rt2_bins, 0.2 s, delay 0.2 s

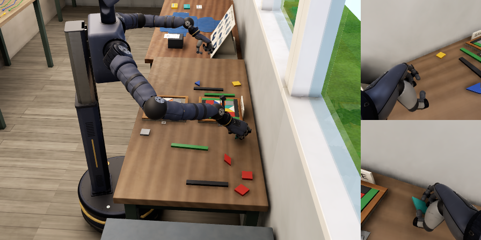R 604 -411 22, 17 30 -94, 92 -39 4, 15, tips 18 26 107, 18 67 108, 6 44 69, -10 41 61, -21 40 55. L 621 301 113, -5 -33 -94, -97 26 -4, 19, tips 17 -23 106, 17 -70 108, 6 -44 74, -10 -40 66, -22 -39 59. Base. Camera 44 -1705 1095, 17 80 -58, 98 -20 0

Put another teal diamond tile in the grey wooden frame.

0 103 150 132 129 127 173 254 128 128 128 128 128 128 128 128 126 128 128 127 128 129 127 128 128 128 128 128 128 203 128 128 128 128 128 128 128 128 128 128 128 128 128 128 128 128 128 128
